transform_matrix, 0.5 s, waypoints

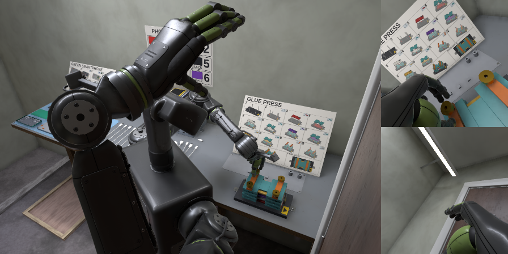R 56 -201 770, 91 15 -39, 39 4 92, 96, tips 15 -12 123, 21 106 124, 4 106 125, -13 107 122, -28 104 102. L 460 86 109, 1 0 -100, -88 -48 -1, 37, tips 15 -21 124, 24 -73 126, 6 -73 125, -10 -40 66, -22 -39 60. Base. Camera -174 -555 920, 38 74 -55, 87 -49 -4
right matrix: -0.156 0.393 0.906 0.056 0.987 0.037 0.154 -0.201 0.027 0.919 -0.394 0.770; gripper: 0.096; thumb: 0.015 -0.012 0.123; index: 0.021 0.106 0.124; middle: 0.004 0.106 0.125; ring: -0.013 0.107 0.122; little: -0.028 0.104 0.102
left matrix: 0.476 -0.879 0.006 0.460 -0.879 -0.476 0.004 0.086 0.000 -0.007 -1.000 0.109; gripper: 0.037; thumb: 0.015 -0.021 0.124; index: 0.024 -0.073 0.126; middle: 0.006 -0.073 0.125; ring: -0.010 -0.040 0.066; little: -0.022 -0.039 0.060
base: 0.000 0.000 0.000

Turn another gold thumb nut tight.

right matrix: -0.156 0.393 0.906 0.056 0.987 0.038 0.154 -0.201 0.026 0.919 -0.394 0.770
left matrix: 0.477 -0.879 0.003 0.454 -0.879 -0.477 0.001 0.097 0.000 -0.003 -1.000 0.110; gripper: 0.022; thumb: 0.016 -0.036 0.121; index: 0.023 -0.065 0.124; middle: 0.006 -0.066 0.123; ring: -0.010 -0.041 0.064; little: -0.021 -0.039 0.058
